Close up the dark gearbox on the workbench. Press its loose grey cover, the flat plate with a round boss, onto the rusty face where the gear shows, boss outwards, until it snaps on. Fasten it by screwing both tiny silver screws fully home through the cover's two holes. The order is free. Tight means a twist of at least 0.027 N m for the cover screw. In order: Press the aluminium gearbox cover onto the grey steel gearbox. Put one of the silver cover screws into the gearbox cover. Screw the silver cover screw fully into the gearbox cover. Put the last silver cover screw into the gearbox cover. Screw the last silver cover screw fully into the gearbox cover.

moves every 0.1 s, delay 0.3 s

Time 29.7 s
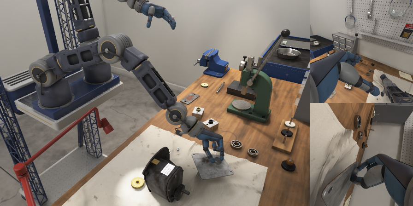C533 R550658410525570433595494529011t516522604i516554605m505538553r492536547e462573465 L504562486520555419403500476081t513510603i518411604m503411605r489410602e402523562

R473498535499495500500
R470499532499494500500
R468500530500492500500
R465501528500490500500
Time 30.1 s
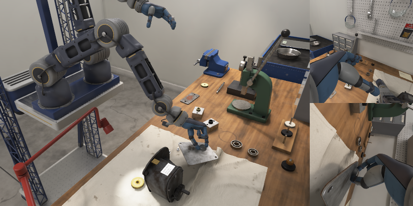C533 R539658426531569434593494537011t517522604i516554605m505538553r492536547e458562473 L504562486520555419403500476081t513510603i518411604m503411605r489410602e402523562

R463502524500488500500
R461503522500487501500
R460503520500488501500
R460503519500488500500
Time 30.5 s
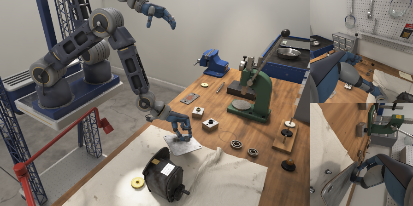C533 R525659438540569439586494550011t517522604i516554605m505538553r492536547e453555474 L504562486520555419403500476081t513510603i518411604m503411605r489410602e402523562

R461504519500488500500
R463506518500488500500
R468508515500490500500
R479513509500494500500
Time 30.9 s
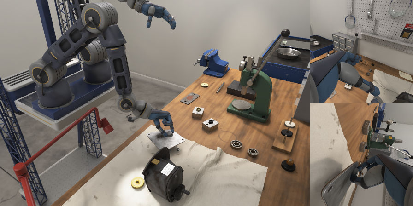C533 R508661447550569448576494565011t517522604i516554605m505538553r492536547e449551471 L504562486520555419403500476081t513510603i518411604m503411605r489410602e402523562

R491517504
R497515501
R498510500
R499506500
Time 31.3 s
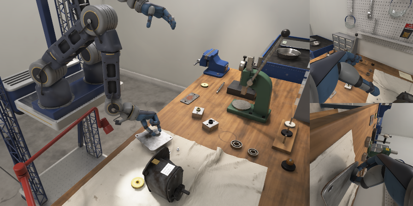C533 R499666452556569453569494573011t517522604i516554605m505538553r492536547e451554467 L504562486520555419403500476081t513510603i518411604m503411605r489410602e402523562

R500504500t500519494i500480493
Rt501506499i500493498
Rt502498500i501501500
Rt503496500i503502500
